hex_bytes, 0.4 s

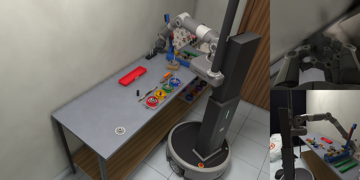R 257 1114 2121, -7 80 60, 98 -4 17, 7, tips 0 -15 176, 30 37 179, 0 15 175, -30 -25 126. Base. Camera 1949, 0 62 78, 100 0 0

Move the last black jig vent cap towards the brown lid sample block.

8077DC6EC7927D4825FFF800800800800800800800800800800800800800800800
